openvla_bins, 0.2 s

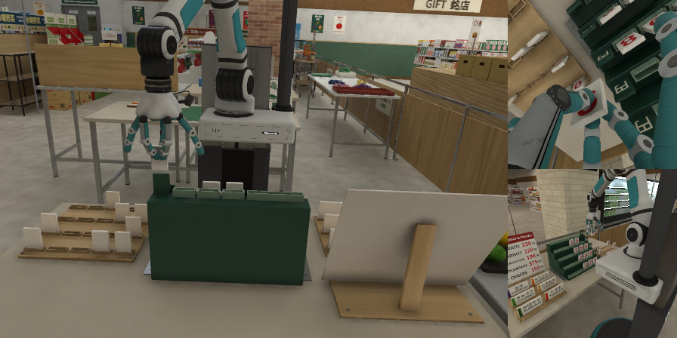R -226 -39 904, -5 94 34, 0 34 -94, 6, tips 0 -10 146, 92 -30 144, 6 9 146, -7 9 146, -89 -29 145. Base. Camera 531, 4 -94 -34

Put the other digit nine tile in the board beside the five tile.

157 131 107 128 128 128 0 128 128 128 128 128 128 128 128 128 128 128 128 128 128 128 128 128 128
